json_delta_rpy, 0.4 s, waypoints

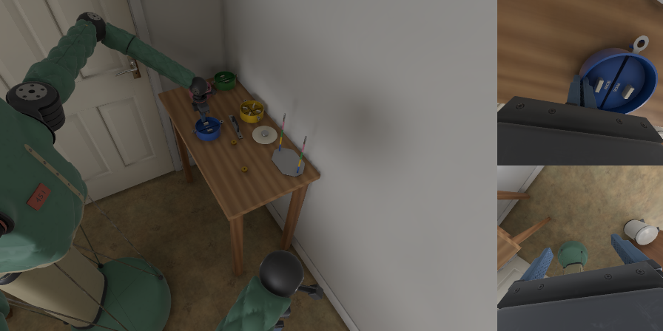R 760 -307 326, 0 0 -100, 0 -100 0, 110. L 525 696 44, 1 0 -100, 42 -91 0, 3. Base. Camera 672 -508 1129, 5 63 -78, 100 -6 2

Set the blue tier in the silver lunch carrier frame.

{"right": {"position": {"x": -0.4, "y": -0.2, "z": 0.2}}, "left": {"position": {"x": 8.7, "y": -9.7, "z": 148.3}, "rotation": {"roll": -3.1, "pitch": -1.1, "yaw": 13.0}, "grip": 0.00}}
